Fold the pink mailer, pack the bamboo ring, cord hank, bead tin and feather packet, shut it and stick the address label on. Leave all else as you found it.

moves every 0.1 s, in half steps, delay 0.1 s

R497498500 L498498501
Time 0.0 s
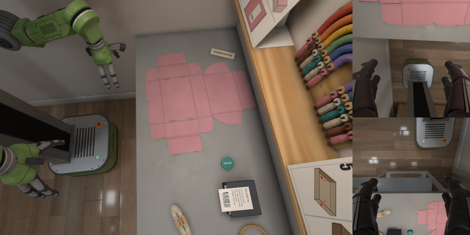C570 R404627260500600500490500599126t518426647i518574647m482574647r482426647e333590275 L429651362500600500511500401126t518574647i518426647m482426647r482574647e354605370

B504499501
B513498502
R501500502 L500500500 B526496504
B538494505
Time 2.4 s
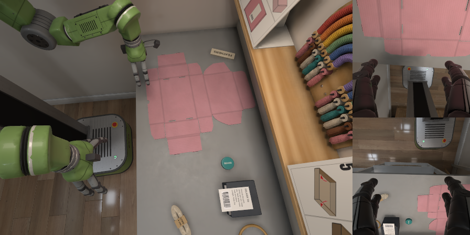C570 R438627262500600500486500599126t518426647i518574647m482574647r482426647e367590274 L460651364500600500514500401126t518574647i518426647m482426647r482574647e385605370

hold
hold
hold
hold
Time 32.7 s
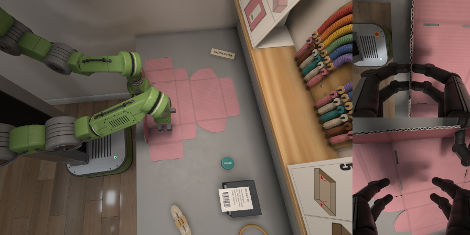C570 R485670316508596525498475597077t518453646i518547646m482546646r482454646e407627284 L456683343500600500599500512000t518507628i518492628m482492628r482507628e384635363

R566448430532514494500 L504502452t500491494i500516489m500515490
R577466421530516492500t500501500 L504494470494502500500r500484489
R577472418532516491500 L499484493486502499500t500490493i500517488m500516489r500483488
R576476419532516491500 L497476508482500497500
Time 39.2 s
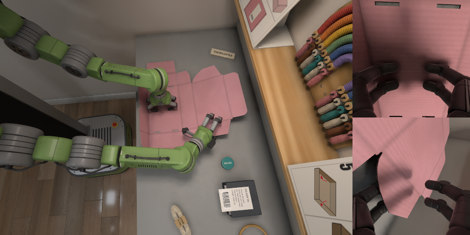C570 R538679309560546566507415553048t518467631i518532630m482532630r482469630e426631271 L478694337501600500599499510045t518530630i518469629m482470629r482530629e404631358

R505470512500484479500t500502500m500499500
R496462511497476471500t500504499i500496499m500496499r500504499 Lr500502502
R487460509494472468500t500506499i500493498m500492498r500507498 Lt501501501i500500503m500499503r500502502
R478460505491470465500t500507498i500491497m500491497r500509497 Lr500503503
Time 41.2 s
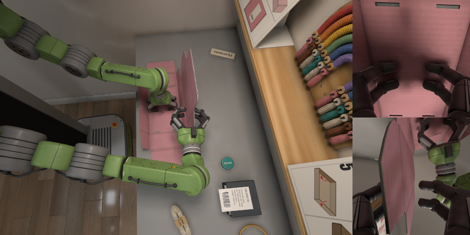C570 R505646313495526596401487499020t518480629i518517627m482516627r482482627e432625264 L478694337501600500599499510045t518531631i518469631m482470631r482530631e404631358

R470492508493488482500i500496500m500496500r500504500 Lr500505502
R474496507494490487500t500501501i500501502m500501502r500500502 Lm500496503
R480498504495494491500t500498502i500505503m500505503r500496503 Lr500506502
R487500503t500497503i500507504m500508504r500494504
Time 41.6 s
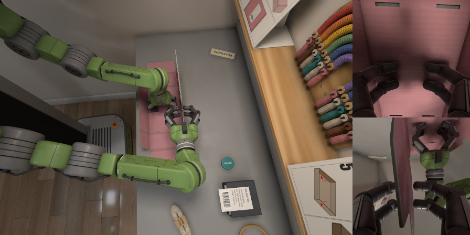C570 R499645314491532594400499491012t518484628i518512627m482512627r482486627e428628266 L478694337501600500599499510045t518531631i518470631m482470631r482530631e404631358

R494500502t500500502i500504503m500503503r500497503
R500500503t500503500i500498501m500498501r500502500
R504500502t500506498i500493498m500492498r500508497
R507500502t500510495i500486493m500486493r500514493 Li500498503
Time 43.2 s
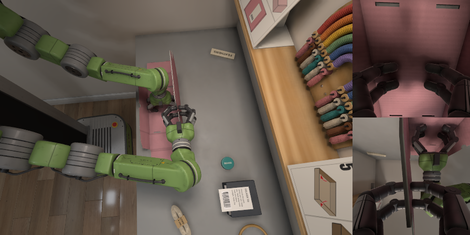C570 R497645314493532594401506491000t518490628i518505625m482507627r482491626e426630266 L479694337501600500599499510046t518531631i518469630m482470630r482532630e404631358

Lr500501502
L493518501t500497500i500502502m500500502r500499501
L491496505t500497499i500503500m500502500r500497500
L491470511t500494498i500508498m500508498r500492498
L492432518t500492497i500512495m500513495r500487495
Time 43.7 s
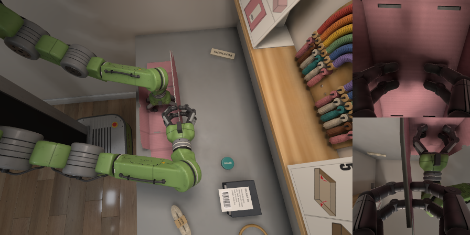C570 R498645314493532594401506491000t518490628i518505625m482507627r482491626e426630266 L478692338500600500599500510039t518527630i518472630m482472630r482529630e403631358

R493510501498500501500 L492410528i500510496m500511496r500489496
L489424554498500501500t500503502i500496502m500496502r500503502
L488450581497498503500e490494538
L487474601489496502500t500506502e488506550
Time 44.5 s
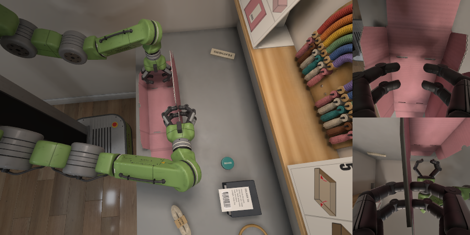C570 R498645314493533594401506491000t518490628i518505625m482507627r482491626e426630266 L473675370502598481599502516040t518528631i518473631m482472631r482528631e397629375

L500488608472490501500
L515482603472492501500
L533478593472492501500
L561482559473490499500
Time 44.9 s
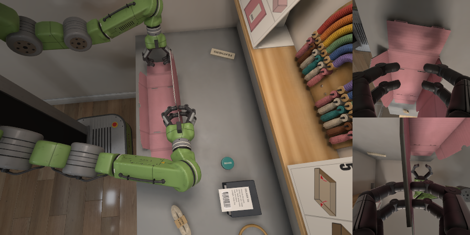C570 R498645314493533594401506491000t518490628i518505625m482507627r482491626e426630266 L476671390503592461598506521040t518528631i518472631m482472631r482528631e402624389

Ri500489493m500487492 L581494520476490500500
L582516479486494499500
L569536451
L544560431
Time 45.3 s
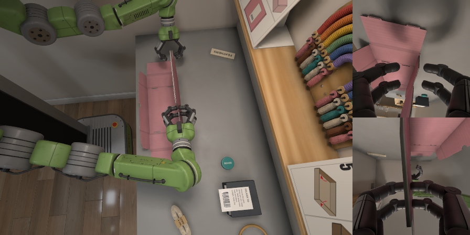C570 R498645314493533594401506491000t518490628i518505625m482507627r482491626e426630266 L492674389504586450597510524040t518528631i518472631m482472631r482528631e417616394

L522570431
L507560444
L500542460
L484522482502496499500
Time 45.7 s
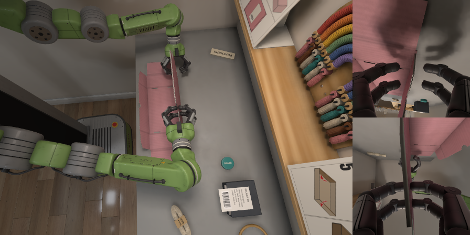C570 R498645314493533594401506491000t518490628i518505625m482507627r482491626e426630266 L495685378504587450597509524040t518528631i518472631m482472631r482528631e418620389

L468510496501492502500
L459500498500484506500
L460498490501476510500
L464498486500472513500
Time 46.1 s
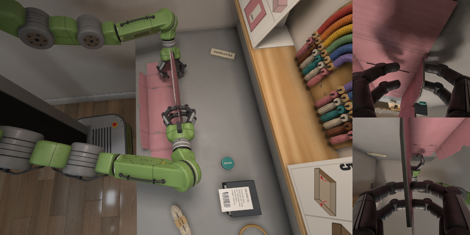C570 R498645314493533594401506491000t518490628i518505625m482507627r482491626e426630266 L488686376507587452593512535040t518529631i518472631m482472631r482528631e409627387

L469500482500470513500
L475500480500468513500
L478500477503464513500t501499500
L482500470505458515500
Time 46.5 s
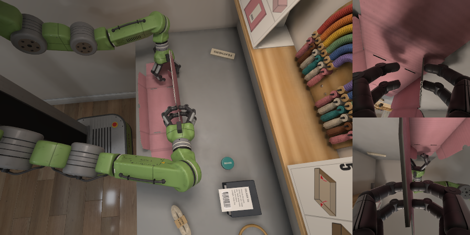C570 R498645314493533594401506491000t518490628i518505625m482507627r482491626e426630266 L483686373510589455580519556040t518529631i518472631m482472631r482529631e401631383

L486500465505450515500t500499500r500499500
L492500462503446513500r500498500
L496500464505446512500
L500500463506448510500
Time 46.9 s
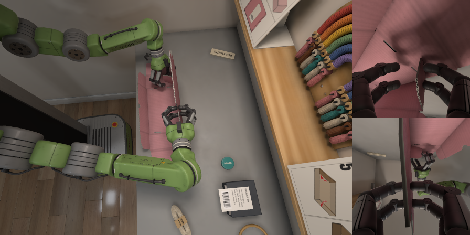C570 R498645314493533594401506491000t518490628i518505625m482507627r482491626e426630266 L481686366517591463552523582039t518528631i518472631m482472631r482529631e394634378

L503502463508450506500
L506504464513454502500r500497499
Rt501507496i500489492 L508504467517458498500
L510504468517460498500
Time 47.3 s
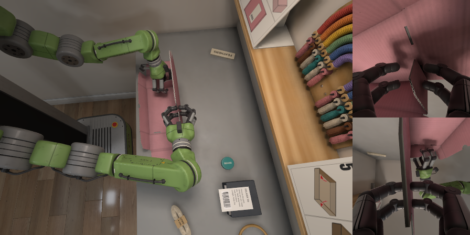C570 R498645314493533594401506491000t518490628i518505625m482507627r482491626e426630266 L483687359525595479521516597039t518528631i518472631m482472631r482529631e390635372

L514502470517462501500
L515502471515470503500r500497500
L515502471511480501500
L516502473508486501500r500497500
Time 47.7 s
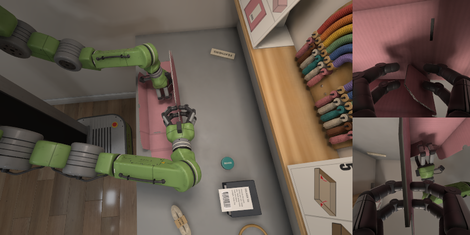C570 R498645314493532594401506491000t519490628i518505625m482507627r482491626e426630266 L486688354527596495499506600039t518528631i518472631m482472631r482528631e392634367

L518500474508488501500r500497499
L522500476507490502500
L521500479507492502500
L515500487
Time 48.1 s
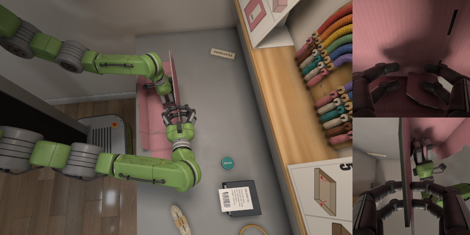C570 R498645314493532594401506491000t519490628i518505625m482507627r482491626e426630266 L490688349526597502491500600039t518528631i518472631m482472631r482526630e398631363

Lr500499500
Rm500488492 Lr500501500
hold
hold
hold
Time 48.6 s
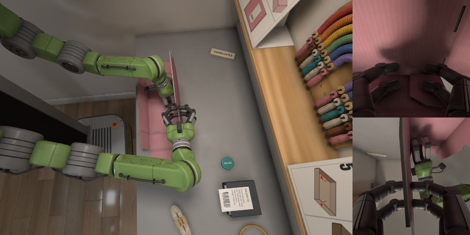C570 R498645314493532594401506491000t519490628i518505625m482507627r482491626e426630266 L491688348526597503490500600039t518528631i518472631m482472631r482527630e399631362

Ri500489491 L500500503
hold
Lr500501501
L501500502
Lr500502501
hold
L503498503
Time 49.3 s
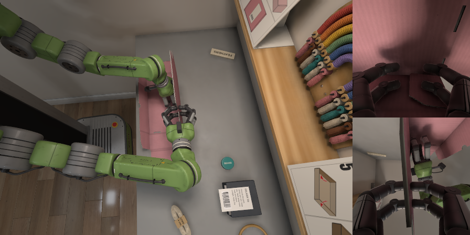C570 R498645314493532594401506491000t519490628i518505625m482507627r482491626e426630266 L491688348526597503490500600039t518528631i518472631m482472631r482527630e399631362

L510498502
L503492503t500495500i500505500m500505500r500495500
L481478503r500495500
L457462505500504500500i500505500m500505500r500495500
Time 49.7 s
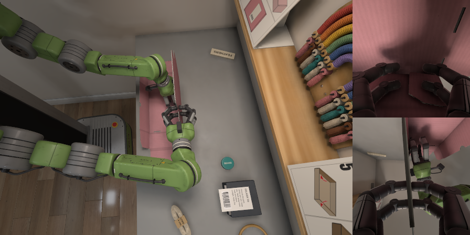C570 R498645314493533594401506491000t519490628i518506625m482507627r482491626e426630266 L491686349526597503490500600033t518524631i518475631m482475631r482525631e399630363

Ri500488491 L440448510503514500500t500498500i500504500m500504500r500495500
L433444518505530503500t500498500e454508513
L433444526509548508500t500498500e461506515
Rt499508495 L432454535512560508500t500500499i500505498m500504498r500496498
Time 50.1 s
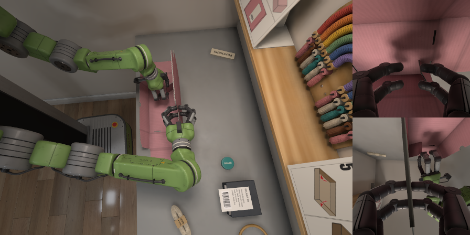C570 R497645314493533594401506491000t519490628i518505625m482507627r482491626e426630266 L478675352525597501510496599026t518521631i518479631m482479631r482521631e388632365

L428470538512564508500t500496497i500509496m500509496r500491496
L420486539512564508500t500499500i500499500m500500501r500501500
L415496539511564509500i500497502m500497502
L415502539512564511500i500495502m500495502r500505502
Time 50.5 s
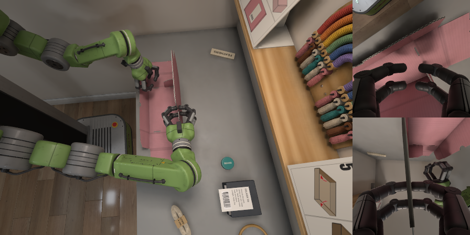C570 R498645314493533594401506491000t518490628i518505625m482507627r482491626e426630266 L462671359521598498553490584022t518520630i518482630m482482630r482518630e376635369

L415504539513564510500
L415504539512564508500i500499500
L415506539512564508500
L416506538512564508500
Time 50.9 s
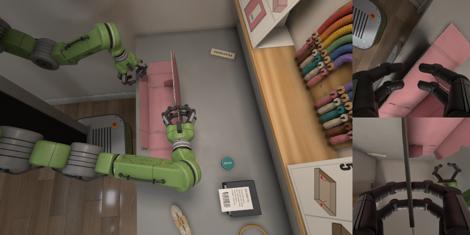C570 R498645314493533594401506491000t518490628i518505625m482507627r482491626e426630266 L445672367516599499585487552025t518520631i518480630m482479630r482520630e363637371

L416506538513564510500
L425504533511556509500
L444502524508542506500
L466502516505526503500
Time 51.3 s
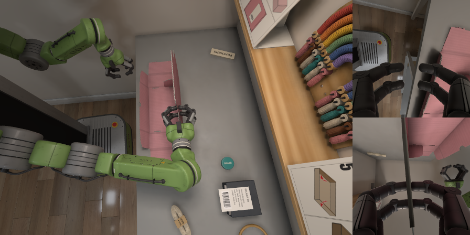C570 R497645314493533594401506491000t518490628i518505625m482507627r482491626e426630266 L430672374512599501598488515025t518520631i518480630m482479630r482520630e351638372

L485502507503512503500
hold
hold
L507534508501500510500
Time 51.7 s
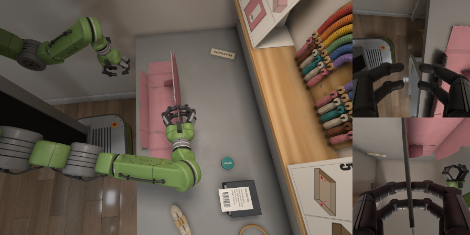C570 R498645314493533594401506491000t518490628i518505625m482507627r482491626e426630266 L428672374511599501599489510025t518520631i518480630m482479630r482520630e350638372

L512570514498502520500
L510592512497504524500
L509588508498504523500t500501500i500499500r500501500
L512554516499502514500
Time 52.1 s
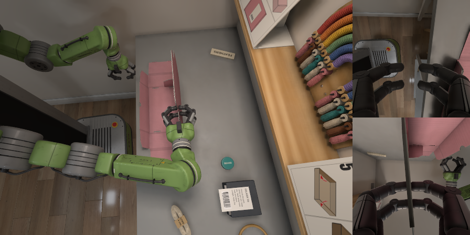C570 R498645314493533594401506491000t518490628i518505625m482507627r482491626e426630266 L430689377495600500600505507025t518520631i518479630m482479630r482520630e358642372

Ri500488490 L518516530t500503500i500497500m500497500r500503500
L528496536500500497500t500503500i500497500r500503500
Re500500500 L540494534500500494500e538510507
L553492525502500493500t500504500i500496500m500496500r500505500
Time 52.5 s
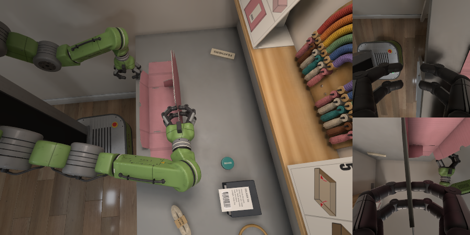C570 R497645314493533594401506491000t518490628i518505625m482507627r482491626e426630266 L436691383494600499600506507031t518523631i518477631m482477631r482523630e365643374

L564488513502500493500t500502500i500498500m500498500r500503500
Rt501507496 L572484491502500493500t500506500i500494500m500494500r500508500
L572480473501500492500t500501500i500499500m500498500r500504500
L559480458t500506500i500494500m500494500r500510500
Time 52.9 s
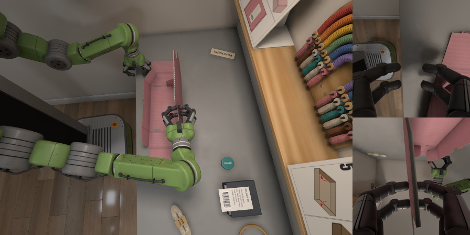C570 R498645314493533594401506491000t519490628i518506625m482507627r482491626e426630266 L450688382498600500600502507040t518528631i518472631m482472631r482528630e376642374

L542480454t500501500i500499500m500499500r500505500
L525482449500500497500t500505502i500494503m500494503r500510503
L515484450t500502502i500499500m500498500r500504501
L509490455t500505504i500495504m500495504r500507505
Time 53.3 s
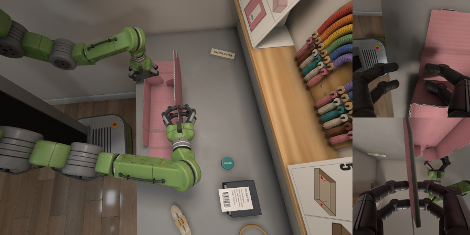C570 R498645314493533594401506491000t519490628i518506625m482507627r482491626e426630266 L457684372500600500600500507048t518532632i518468632m482468632r482536632e382639372

L507498462t501500500i500501498m500501498r500497499
L508504467t500498498i500501499m500502499r500494499
L510508468t500494496i500508497m500508497r500487496
L509506471t500490495i500514495m500514495r500482494
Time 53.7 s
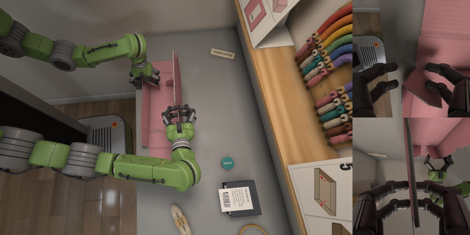C570 R498645314493533594401506491000t519490628i518506625m482507627r482491626e426630266 L459685365500600500600500507045t519530631i518470631m482470631r482532632e384638370

L508502475t500490496i500515494m500515494r500483494
L506500479t500489496i500517493m500517493r500482493
L504500480t500496499i500506498m500509497r500492497
L504500483t500497500i500505499m500508498r500494498
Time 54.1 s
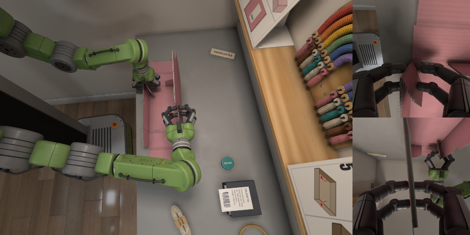C570 R498645314493533594401506491000t519490628i518506625m482507627r482491626e426630266 L460685361500600500600500507016t519518627i518486625m482485626r482514625e385638368

L503500485t500500501i500501501m500502500r500499500
L502502487t500499500i500502500m500503499r500498500
L501502489t500501500i500501500m500501500r500500501
L498500491t500500499i500502499m500502499r500498500
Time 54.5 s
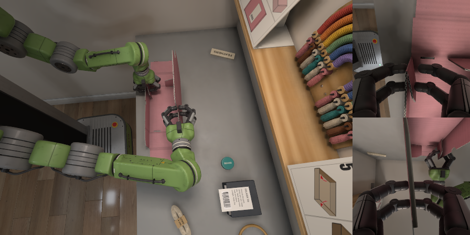C570 R498645314493533594401506491000t519490628i518506625m482507627r482491626e426630266 L461686358500600500600500507015t519518627i518487626m482486626r482513626e386638368

L496500493t500499499i500504498m500504498r500497498
Lt500488496i500513494m500514494r500487494
Lt500485496i500516493m500517493r500484493
Lt500487497r500484493
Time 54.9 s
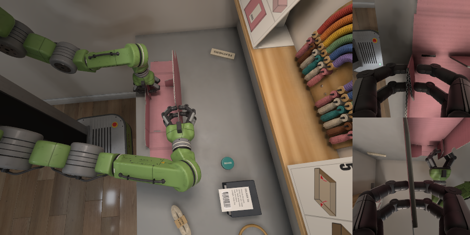C570 R498645314493533594401506491000t519490628i518506625m482507627r482491626e426630266 L461686357500600500600500508002t519509624i518491625m482490626r482513627e385638367

Lt500495500i500511495m500512494r500485493
L497502500t500494498i500514492m500515491r500482490
Lt500495498i500511494m500512493r500486493
L500504503t500499499i500504498m500504498r500495498
L502504506t500500499i500501500m500501500r500499500
